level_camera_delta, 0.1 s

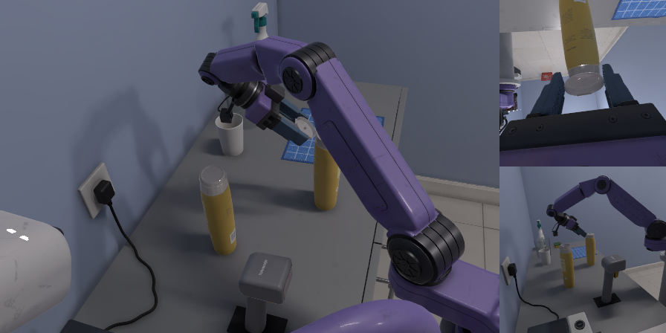R 60 560 753, 74 67 -6, 9 -1 100, 57. Camera 780, -5 66 75, 100 8 0

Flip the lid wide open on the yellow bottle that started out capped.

R501504500499500501497
